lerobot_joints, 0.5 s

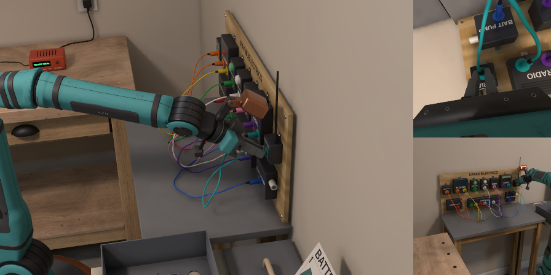R joints 7 -7 105 32 32 -39, 762 -29 209, 80 17 -57, -21 98 0, 14. Camera 698 -1392 1088, -4 85 -52, 100 3 -3
{"j1.pos": 7.4, "j2.pos": -6.7, "j3.pos": 105.2, "j4.pos": 31.5, "j5.pos": 31.8, "j6.pos": -39.0, "grip.pos": 12}

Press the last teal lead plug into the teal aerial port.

{"j1.pos": 7.3, "j2.pos": -6.7, "j3.pos": 105.1, "j4.pos": 30.7, "j5.pos": 32.3, "j6.pos": -38.2, "grip.pos": 26}
